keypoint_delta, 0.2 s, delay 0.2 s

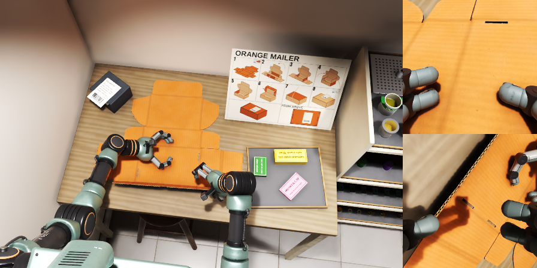R 5 1281 413, -44 85 28, -56 -51 66, 56, tips 0 -37 135, 12 36 136, -12 36 136. L -121 1385 575, 81 55 17, 9 17 -98, 53, tips 0 34 131, 12 -36 136, -12 -36 136. Base. Camera 1398, 0 91 42, 100 0 0

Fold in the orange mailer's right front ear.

R503501494510504498500501500t500500500i500500500m500500500 L495520494499506478498504514t500512504i500500501m500491504 B500500500
